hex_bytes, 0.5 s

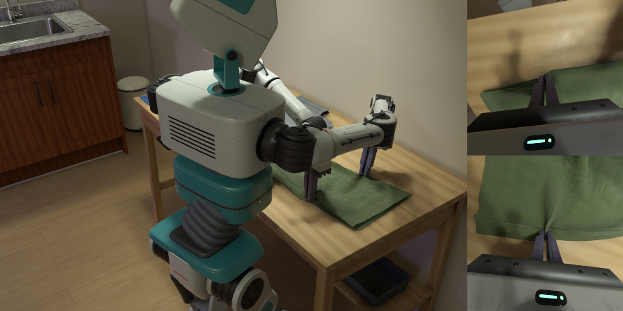R 440 955 1404, -14 98 -15, -71 0 71, 7. L 229 951 1269, 1 100 0, -54 0 84, 6. Base. Camera 1771, -1 53 85, 100 2 0

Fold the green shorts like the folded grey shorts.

83D80D7277F5790866F118067FD727800800800F7C800800800
